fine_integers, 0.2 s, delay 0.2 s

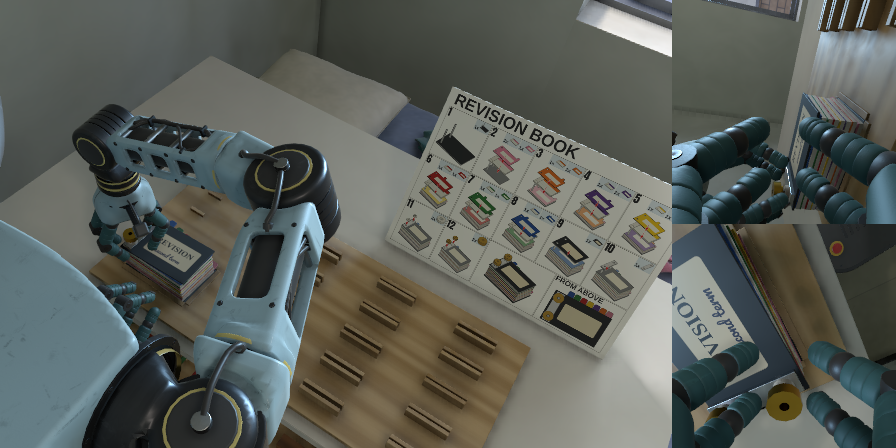R 358 134 91, 0 0 -100, -86 51 0, 29, tips 19 -23 131, 19 22 131, -19 23 131, -19 -23 131. L 266 45 105, 99 -7 -10, -11 -17 -98, 17, tips 19 17 131, 19 -16 131, -19 -16 131, -19 16 131. Base. Camera -67 -373 897, 60 24 -77, 47 -88 9
35800,13422,9053,15522,-27272,-4,2871,1856,-2256,13093,1857,2235,13092,-1857,2266,13111,-1857,-2285,13098,26620,4517,10484,-13903,12397,-13321,1672,1870,1654,13114,1857,-1638,13075,-1857,-1644,13075,-1857,1601,13091,0,0,0

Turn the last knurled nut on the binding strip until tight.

37132,13174,9041,24594,-19462,-20,2855,1855,-2209,13089,1857,2192,13086,-1857,2273,13105,-1857,-2291,13093,26618,4517,10481,-13895,12397,-13314,1691,1871,1690,13109,1857,-1638,13070,-1857,-1638,13079,-1857,1615,13097,-14,3,-1
